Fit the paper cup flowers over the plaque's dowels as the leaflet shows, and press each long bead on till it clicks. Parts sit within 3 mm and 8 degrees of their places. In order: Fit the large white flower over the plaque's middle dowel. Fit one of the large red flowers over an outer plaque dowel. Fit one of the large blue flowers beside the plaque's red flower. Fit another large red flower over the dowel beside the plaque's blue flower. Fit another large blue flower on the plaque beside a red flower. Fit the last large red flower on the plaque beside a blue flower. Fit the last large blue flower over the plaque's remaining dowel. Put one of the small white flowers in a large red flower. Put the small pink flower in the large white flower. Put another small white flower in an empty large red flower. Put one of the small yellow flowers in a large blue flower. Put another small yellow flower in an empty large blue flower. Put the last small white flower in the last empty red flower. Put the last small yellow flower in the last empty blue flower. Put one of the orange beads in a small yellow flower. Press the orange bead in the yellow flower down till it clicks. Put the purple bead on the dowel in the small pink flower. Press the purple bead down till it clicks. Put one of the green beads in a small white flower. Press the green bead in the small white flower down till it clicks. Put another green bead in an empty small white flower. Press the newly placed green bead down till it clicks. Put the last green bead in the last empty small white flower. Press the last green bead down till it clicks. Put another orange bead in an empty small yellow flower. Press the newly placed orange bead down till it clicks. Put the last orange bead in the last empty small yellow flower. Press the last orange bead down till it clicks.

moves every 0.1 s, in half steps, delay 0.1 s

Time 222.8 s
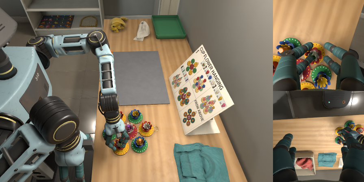C549 R465629299500600500497500600112t519434631i519566631m481566631r481434631e412606254 L485696342513593465406500466024t519520631i519480631m481480631r481520631e459627434

L496522502
L497526500
L496526502
hold
Lm500498503
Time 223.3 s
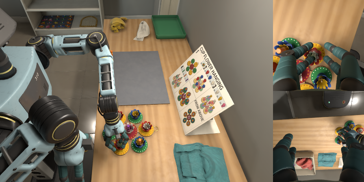C549 R465629299500600500497500600112t519434631i519566631m481566631r481434631e412606254 L485698342514593465406501466024t519520631i519480631m481481629r481520631e459628433

hold
hold
L496500502m500497505
L496480505m500496505
L494462524
L492446549496498502500
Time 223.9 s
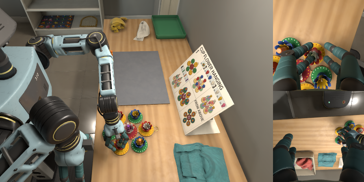C549 R465629299500600500497500600112t519434631i519566631m481566631r481434631e412606254 L484697343513593466406501466024t519520631i519480631m481479632r481520631e459627434

L484442586497496500500m500500499e483460588
L478450617m500502498
L477462637499494502500
L477474647500494503500
L477482650500494503500
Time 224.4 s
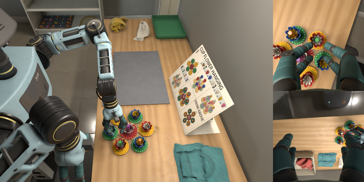C549 R465629299500600500497500600112t519434631i519566631m481566631r481434631e412606254 L482688359514592464407500464024t519520631i519480631m481480632r481520631e455621451

L475488650502494501500
L473492652502494501500e413508625
L473494652e402510616
L473496652502494501500
L473498652
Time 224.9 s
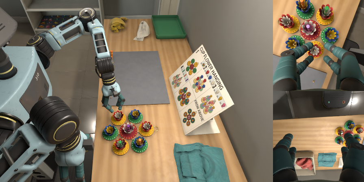C549 R465629299500600500497500600112t519434631i519566631m481566631r481434631e412606254 L478685391516592465409500460024t519520631i519480631m481480632r481520631e435622482

L473502652503494502500
L475504650503494502500
L475506650503494502500
L475508650502494501500
L473512652502494501500
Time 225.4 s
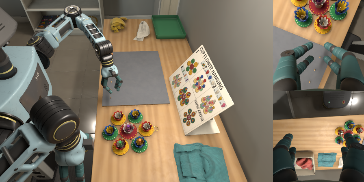C549 R465629299500600500497500600112t519434631i519566631m481566631r481434631e412606254 L474685418517592466410500456024t519520631i519480631m481480632r481520631e415629495

L475514653
L475516653502494501500
L476518648
L476522641503494502500e417532496
L476526628e435526495
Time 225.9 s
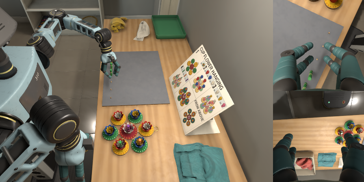C549 R465629299500600500497500600112t519434631i519566631m481566631r481434631e412606254 L470688448518592466412500453024t519520631i519480631m481480632r481520631e391637500

L480532604502496501500
L485534577502496501500
L490526548
hold
hold
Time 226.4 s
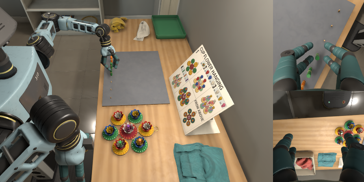C549 R465629299500600500497500600112t519434631i519566631m481566631r481434631e412606254 L466694468518593467413499450024t519520631i519480631m481480632r481520631e381641499

hold
L497500500
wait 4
L498498496
hold
hold
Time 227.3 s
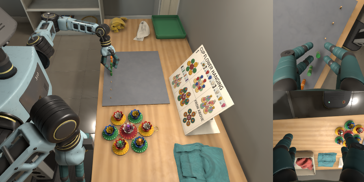C549 R465629299500600500497500600112t519434631i519566631m481566631r481434631e412606254 L466694469518593467413499450024t519520631i519480631m481480632r481520631e381641499

hold
hold
L499512502
L498526503
L498536503
L499540502501500498500t500494500i500506500m500506500r500494500
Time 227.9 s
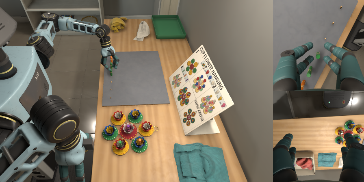C549 R465629299500600500497500600112t519434631i519566631m481566631r481434631e412606254 L466696468518593467413499450024t519520631i519480631m481480632r481520631e381641499

L499536502
L497530500t500494500i500506500m500506500r500494500
L498518499t500494500i500506500m500506500r500494500
L498510499t500494500i500506500m500506500r500494500
Lt500494500i500506500m500501500r500499500
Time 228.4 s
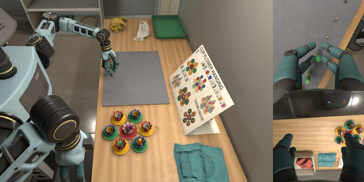C549 R465629299500600500497500600112t519434631i519566631m481566631r481434631e412606254 L466703469518593468413500450010t519513631i519487632m481486632r481514632e381640499

L497500500t500494500i500506500m500501499
L497492500t500498499i500503499m500506498r500495498
L497480500t500496498i500507497m500512496r500489496
L498464499t500493496i500513493m500518493r500482493
L498452499t500493496i500512494r500483493
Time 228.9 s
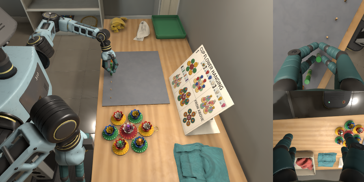C549 R465629299500600500497500600112t519434631i519566631m481566631r481434631e412606254 L466702469519593468413500450000t519506631i519494631m481488632r481513632e381640499

L498460499t500499499i500502498m500507497r500492497
hold
hold
L498496499t500499499i500502499m500508497
Li500503499
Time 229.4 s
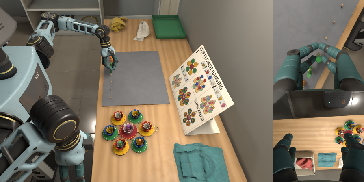C549 R465629299500600500497500600112t519434631i519566631m481566631r481434631e412606254 L466696469519593468413500450000t519507630i519493630m481487632r481513632e380640499

hold
L498494499
L503480490
L509462479t500498500
L522452456
L534448433500498500500
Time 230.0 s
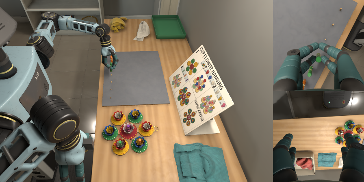C549 R465629299500600500497500600112t519434631i519566631m481566631r481434631e412606254 L468692466519593468413500450000t519507630i519493630m481487632r481513632e382639499

L548454408
L558460393498496499500
L564468382498496499500
L564474378498496499500e615458483
L564482375498496499500e622454473
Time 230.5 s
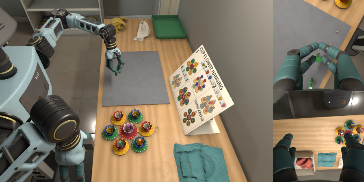C549 R465629299500600500497500600112t519434631i519566631m481566631r481434631e412606254 L479684446519593468414500448000t519507630i519493630m481487632r481513632e401633499

L565486373498496499500
L567490375498496499500
L565494373498496499500
L565496373498496499500
L567498372500496497500e613470420
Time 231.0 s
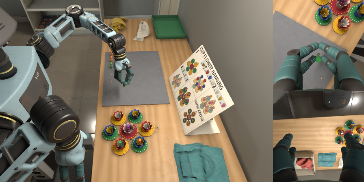C549 R465629299500600500497500600112t519434631i519566631m481566631r481434631e412605254 L491682424519593469416499446000t519507630i519493630m481487632r481513632e421626492

L567502372500494497500e607476411
L567506375e599478402
L567508375497496498500
L567510375497496498500
L567514375498496496500
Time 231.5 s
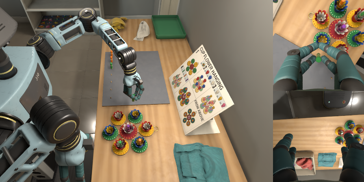C549 R465629299500600500497500600112t519434631i519566631m481566631r481434631e412606254 L505683399520593470417499444000t519507630i519493630m481487632r481513632e442621475

L566518376498494496500
L562524384
L555528396
L544534418500496497500
L531534441
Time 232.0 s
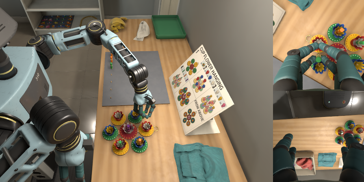C549 R465629299500600500497500600112t519434631i519566631m481566631r481434631e412606254 L519688374521593470419499442000t519507630i519493630m481487632r481513632e457626448

L519526466
hold
hold
hold
hold
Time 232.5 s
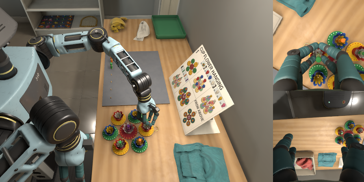C549 R465629299500600500497500600112t519434631i519566631m481566631r481434631e412606254 L521692369522593470419500441000t519507630i519493630m481487632r481513632e458628442

hold
hold
hold
L499498504
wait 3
L498508503
L498516503
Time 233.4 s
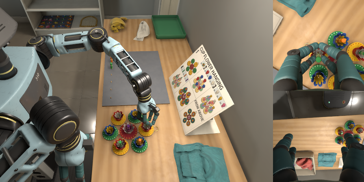C549 R465629299500600500497500600112t519434631i519566631m481566631r481434631e412606254 L521692370522593470419500441000t519507630i519493630m481487632r481513632e458628442

L498522503
L498524503
L498522503497500500500
L498520503
L498520503
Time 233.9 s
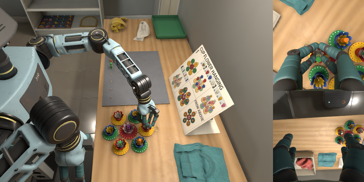C549 R465629299500600500497500600112t519434631i519566631m481566631r481434631e412606254 L521696370522593469419500441000t519507630i519493630m481487632r481513632e458631442

L499522502500500500500
L499522502
L499520502
hold
hold
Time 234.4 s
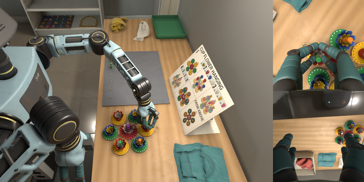C549 R465629299500600500497500600112t519434631i519566631m481566631r481434631e412606254 L522701370522593469419499441000t519507630i519493630m481487632r481513632e459633442

hold
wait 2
Lt500502500i500499500m500504498r500496498
Lt500509501i500492501m500498499r500502499
Lt500512500i500487500m500493499r500506499
Lt500510500i500488500m500493499r500507499
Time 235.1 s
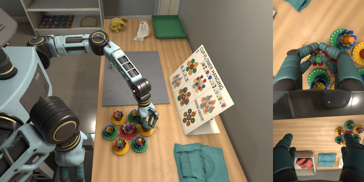C549 R465629299500600500497500600112t519434631i519566631m481566631r481434631e412606254 L522701370522593469419499441002t519510631i519492630m481487632r481514632e459633442

Lt500506500i500493500m500494500r500505500
Lm500497500
Lm500499500
L497496500
L497480500
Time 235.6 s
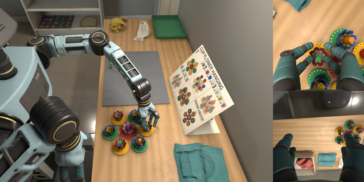C549 R465629299500600500497500600112t519434631i519566631m481566631r481434631e412606254 L522701370522593469419499441023t519520631i519481631m481480631r481520631e459633442

L496464499
L486462492
L479472484501500498500
L478488483
L481502488
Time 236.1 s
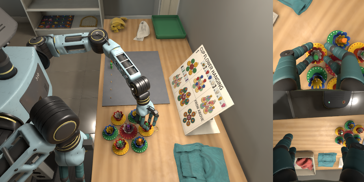C549 R465629299500600500497500600112t519434631i519566631m481566631r481434631e412606254 L519696368522593470419500441023t519520631i519481631m481480631r481520631e458630442

L489512494e501496493
L494518498e501500493
L497522500e501510496
L496526502e502514494
L496526502m500499501
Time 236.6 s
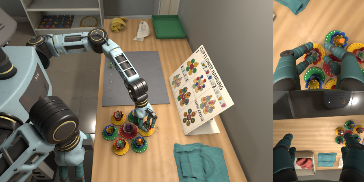C549 R465629299500600500497500600112t519434631i519566631m481566631r481434631e412605253 L518698367523593470419501441023t519520631i519481631m481482629r481520631e459629441

Lm500498502
Lm500497503
hold
Lm500496504
Lm500495504
L496522502m500495505
Lm500494505
Lm500493505
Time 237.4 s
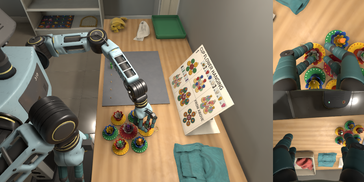C549 R464629299500600500497500600112t519434631i519566631m481566631r481434631e412606254 L518698367524593471419502441023t519520631i519481631m481483630r481520631e459629441

hold
Lm500492504
Lm500492504
L497512500m500491505
L496494502m500491505
L491474515
L483454538m500493503
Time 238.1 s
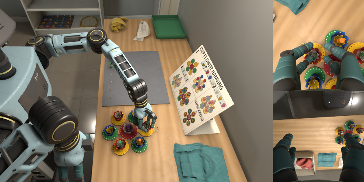C549 R465629299500600500497500600112t519434631i519566631m481566631r481434631e412606254 L518697367523593471419502441023t519520631i519481631m481480632r481520631e459629440

L469444569m500497500
L453444600m500504497
L443458623m500506496
L439470635499498502500
L438480639
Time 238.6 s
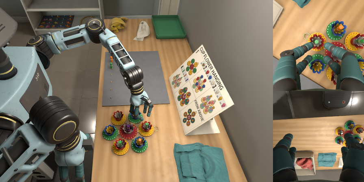C549 R465629299500600500497500600112t519434631i519566631m481566631r481434631e412606254 L512689380523592470420501441023t519520631i519481631m481478632r481520631e453623457

L435484642500498503500e416492617
L434488644
L432492642
L432496642
L434500641500498503500
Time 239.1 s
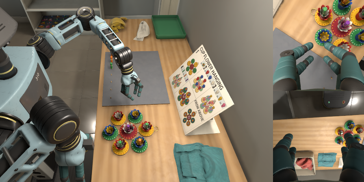C549 R465629299500600500497500600112t519434631i519566631m481566631r481434631e412606254 L500685408524592470420501440023t519520631i519481631m481480631r481520631e436622481

L435502642
L435504642
L435504642
L434506641502498501500
L432510642
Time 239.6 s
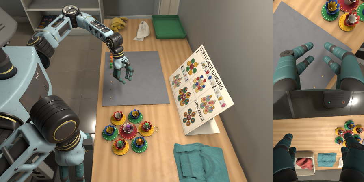C549 R465629299500600500497500600112t519434631i519566631m481566631r481434631e412606254 L488686436524592469421500439023t519520631i519481631m481480631r481520631e412630496

L432512642
L434514641
L434518641503498502500e398540497
L437522636e412540493
L442524627
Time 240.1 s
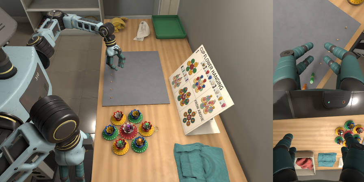C549 R465629299500600500497500600112t519434631i519566631m481566631r481434631e412606254 L476688464524592470421500438023t519520631i519481631m481480631r481520631e388638500

L449530605
L459534582
L471530556
hold
L492508514
